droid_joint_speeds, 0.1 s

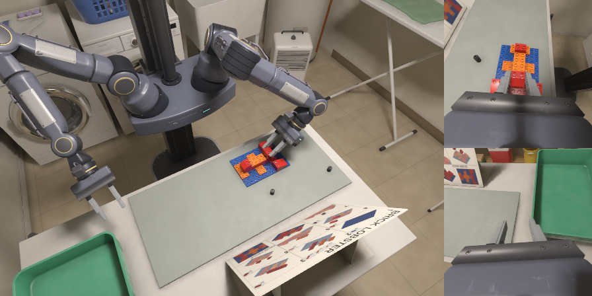R joints 92 31 63 122 35 -1 82, 460 -389 997, 76 14 -64, 18 -98 0, 47. L joints -25 74 -74 96 86 97 23, 475 164 927, 1 -73 -68, -100 -1 0, 30. Torso joints 577. Base. Camera 909 -254 1748, -52 27 -81, 49 87 -2

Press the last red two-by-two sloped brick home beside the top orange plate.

[0.00, 0.00, 0.00, 0.00, 0.00, 0.00, 0.00, 0.57, 0.02, 0.02, 0.03, -0.03, -0.01, 0.00, -0.06, 1.00, 0.000, 0.000, 0.000, 0.00]
